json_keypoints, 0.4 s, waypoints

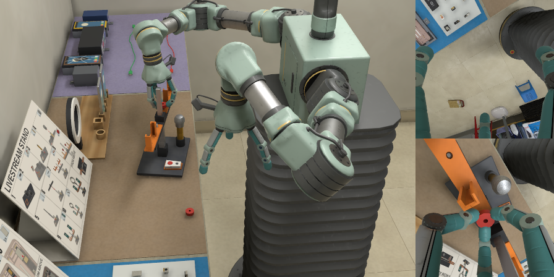R 469 -210 985, -13 10 -99, -37 92 14, 17, tips 0 -17 144, 16 8 145, -13 8 145. L 303 349 1189, 0 0 -100, 0 -100 0, 142, tips 0 82 147, 71 -41 147, -71 -41 147. Base. Camera 433 1345 1959, -6 -81 -59, -100 8 -1
{"right": {"points": [484.1, -221.3, 1103.5, 475.4, -226.9, 982.5, 461.7, -192.4, 987.7], "thumb": [0.0, -16.9, 144.2], "index": [16.0, 7.9, 145.5], "middle": [-13.4, 7.7, 144.7]}, "left": {"points": [303.3, 349.6, 1308.6, 303.2, 268.4, 1188.8, 302.9, 430.5, 1188.5], "thumb": [0.0, 82.0, 146.6], "index": [71.1, -41.0, 146.5], "middle": [-71.1, -41.0, 146.5]}, "base": [0.0, 0.0, 0.000]}

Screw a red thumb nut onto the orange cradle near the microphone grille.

{"right": {"points": [483.4, -221.5, 1101.2, 475.0, -228.2, 980.0, 461.9, -190.5, 985.5], "thumb": [0.5, 8.6, 128.7], "index": [-21.0, -11.1, 113.5], "middle": [20.3, -8.9, 117.7]}, "left": {"points": [303.3, 349.6, 1308.6, 303.1, 268.5, 1188.7, 302.8, 430.6, 1188.6]}, "base": [-0.1, 0.0, 0.000]}
